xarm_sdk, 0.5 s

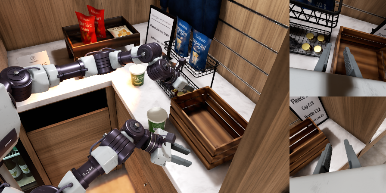R 712 224 175, 83 23 -50, 27 -96 0, 36. L 641 611 169, 54 53 -65, 70 -72 -1, 36. Camera 721 -264 868, -24 71 -66, 95 33 0
right.set_servo_cartesian([712.1, 224.4, 175.4, 179.9, -60.0, 15.8])
right.set_gripper_position(295)
left.set_servo_cartesian([640.8, 610.5, 169.1, -179.3, -49.2, 43.6])
left.set_gripper_position(297)

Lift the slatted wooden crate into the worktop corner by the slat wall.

right.set_servo_cartesian([714.2, 225.7, 174.5, 180.1, -60.0, 15.3])
left.set_servo_cartesian([647.7, 609.5, 170.7, -180.0, -50.0, 45.1])
